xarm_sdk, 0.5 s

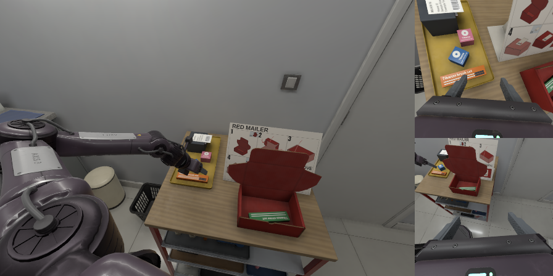R 381 -289 1241, 50 46 -73, 71 -70 4, 110. L 486 427 984, 56 -3 -83, 13 -98 13, 76. Base. Head 40 38. Camera 119 56 1570, 60 51 -62, 64 -76 0
right.set_servo_cartesian([381.0, -288.8, 1240.9, 177.0, -42.8, 47.4])
right.set_gripper_position(850)
left.set_servo_cartesian([486.1, 426.7, 984.0, 171.4, -32.8, 12.4])
left.set_gripper_position(588)
base.move(0.0, 0.0, 0.0)
head.move(40.1, 37.9)

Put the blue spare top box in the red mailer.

right.set_servo_cartesian([380.6, -288.3, 1241.1, 177.0, -42.9, 47.4])
left.set_servo_cartesian([536.6, 519.8, 964.1, 178.9, -36.8, -7.5])
base.move(-0.1, 0.1, 0.0)
head.move(40.0, 37.9)
